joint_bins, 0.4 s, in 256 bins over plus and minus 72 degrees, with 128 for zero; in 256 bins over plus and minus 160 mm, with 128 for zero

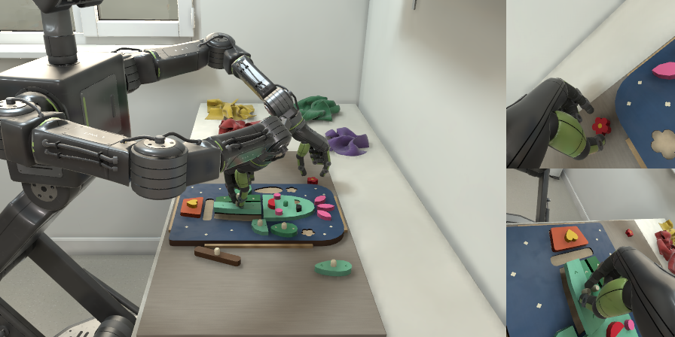R joints 87 16 -93 79 124 -78 -82, 413 24 874, 0 0 -100, -76 65 -1, 0, tips 15 36 125, 16 59 125, 7 44 66, -10 42 59, -22 41 53. L joints 99 51 -116 97 57 -53 70, 573 273 849, 0 0 -100, -99 -13 0, 22, tips 15 -21 124, 15 -73 125, 6 -44 74, -10 -40 66, -22 -39 59. Torso joints 355. Base. Camera 646 -957 1433, -18 89 -43, 98 20 1

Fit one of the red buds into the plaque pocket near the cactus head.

127 128 127 128 127 129 129 0 128 128 128 128 128 128 128 128 128 128 128 128 128 128 128 127 128 128 128 127 129 129 56 128 128 128 128 128 128 128 128 128 128 128 128 128 128 128 128 128 128 128
